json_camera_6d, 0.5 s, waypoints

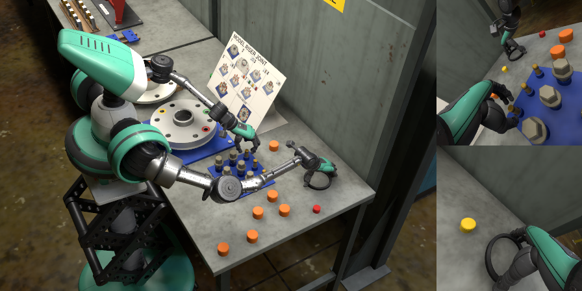R 394 127 1854, 3 71 70, 82 -41 39, 96, tips 14 -15 122, 21 108 123, 4 109 124, -13 104 121, -28 103 103. L 114 19 1898, 6 72 69, -100 2 6, 32, tips 15 -23 125, 24 -70 125, 6 -70 125, -10 -40 67, -21 -39 60. Base. Camera 2220, -1 -72 -70
{"right": {"position": [0.394, 0.127, 1.854], "rotation": [-0.565, -0.568, 0.599, 0.825, -0.413, 0.386], "gripper": 0.096, "thumb": [0.014, -0.015, 0.122], "index": [0.021, 0.108, 0.123], "middle": [0.004, 0.109, 0.124], "ring": [-0.013, 0.104, 0.121], "little": [-0.028, 0.103, 0.103]}, "left": {"position": [0.114, 0.019, 1.898], "rotation": [-0.023, 0.695, -0.718, -0.998, 0.024, 0.056], "gripper": 0.032, "thumb": [0.015, -0.023, 0.125], "index": [0.024, -0.070, 0.125], "middle": [0.006, -0.070, 0.125], "ring": [-0.010, -0.040, 0.067], "little": [-0.021, -0.039, 0.060]}, "base": [0.000, 0.000, 0.000]}

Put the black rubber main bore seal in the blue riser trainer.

{"right": {"position": [0.394, 0.128, 1.853], "rotation": [-0.565, -0.569, 0.598, 0.825, -0.406, 0.392], "gripper": 0.093, "thumb": [0.015, -0.006, 0.124], "index": [0.021, 0.104, 0.124], "middle": [0.004, 0.109, 0.123], "ring": [-0.013, 0.105, 0.121], "little": [-0.028, 0.103, 0.103]}, "left": {"position": [0.115, 0.019, 1.898], "rotation": [-0.023, 0.695, -0.718, -0.998, 0.024, 0.055], "gripper": 0.021, "thumb": [0.015, -0.030, 0.124], "index": [0.024, -0.066, 0.125], "middle": [0.006, -0.065, 0.125], "ring": [-0.010, -0.040, 0.066], "little": [-0.020, -0.039, 0.060]}, "base": [0.000, 0.000, 0.000]}
